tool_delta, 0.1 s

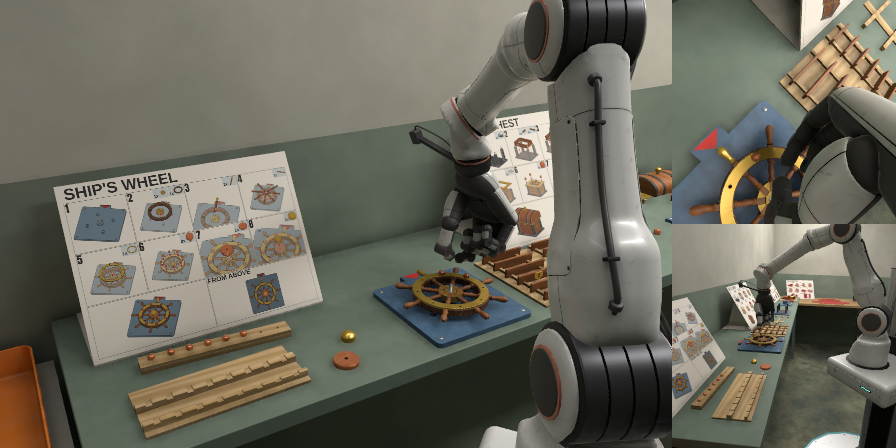R 220 529 1071, -33 91 -25, 71 42 57, 5, tips 24 48 154, 25 86 157, 9 62 105, -14 57 93, -30 55 84. Base. Camera 603, 0 38 92, 100 1 0

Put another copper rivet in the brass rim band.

R517440512496496491499t500500500i500500500m500499500r500500500l500500500 B500500500
